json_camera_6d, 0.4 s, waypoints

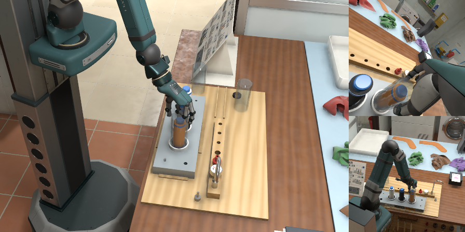R 16 3 1384, -3 75 66, 83 39 -40, 40, tips 11 11 124, 19 86 126, 6 45 69. Base. Camera 1096, 3 -75 -66
{"arm": {"position": [0.016, 0.003, 1.384], "rotation": [0.562, -0.534, 0.632, 0.827, 0.391, -0.404], "gripper": 0.040, "thumb": [0.011, 0.011, 0.124], "index": [0.019, 0.086, 0.126], "middle": [0.006, 0.045, 0.069]}, "base": [0.000, 0.000, 0.000]}

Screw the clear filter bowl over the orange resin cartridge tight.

{"arm": {"position": [0.016, 0.003, 1.384], "rotation": [0.563, -0.531, 0.633, 0.826, 0.393, -0.405], "gripper": 0.015, "thumb": [-0.003, 0.031, 0.124], "index": [0.033, 0.068, 0.125], "middle": [0.006, 0.045, 0.069]}, "base": [0.000, 0.000, 0.000]}
